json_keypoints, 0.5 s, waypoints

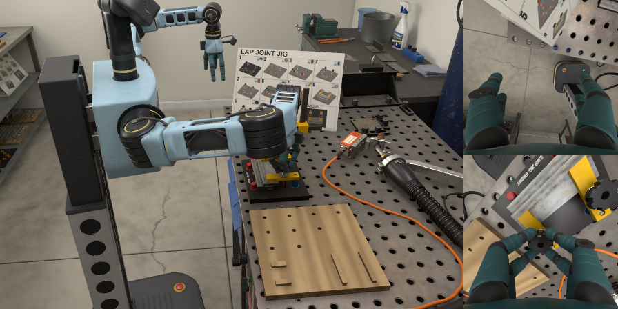R 468 -116 96, 0 0 -100, 77 64 0, 12, tips 20 -14 129, 19 14 129, -19 14 130, -19 -14 130. L 387 418 207, 0 0 -100, 0 -100 0, 112, tips 19 66 131, 19 -66 131, -19 -66 131, -19 66 131. Base. Camera 47 -1071 777, 22 82 -53, 96 -27 -1
{"right": {"points": [468.1, -115.0, 216.5, 455.7, -125.6, 96.5, 479.9, -105.5, 96.4], "thumb": [19.5, -14.1, 129.5], "index": [18.6, 13.6, 129.4], "middle": [-18.6, 14.3, 129.8], "ring": [-18.6, -13.7, 129.7]}, "left": {"points": [387.4, 418.0, 327.2, 387.1, 352.0, 207.3, 387.1, 483.7, 207.1], "thumb": [18.6, 66.1, 131.1], "index": [18.6, -66.1, 131.0], "middle": [-18.6, -66.1, 131.0], "ring": [-18.6, 66.1, 131.0]}, "base": [0.0, 0.0, 0.000]}

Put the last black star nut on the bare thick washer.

{"right": {"points": [471.5, -116.3, 214.4, 464.8, -123.5, 94.4, 477.8, -108.3, 94.5], "thumb": [17.6, -2.9, 125.4], "index": [19.6, -2.9, 121.4], "middle": [-17.6, -4.8, 120.8], "ring": [-17.6, 3.0, 121.7]}, "left": {"points": [387.4, 417.9, 327.1, 387.3, 352.0, 207.2, 387.3, 483.7, 207.1]}, "base": [-0.1, 0.0, 0.000]}
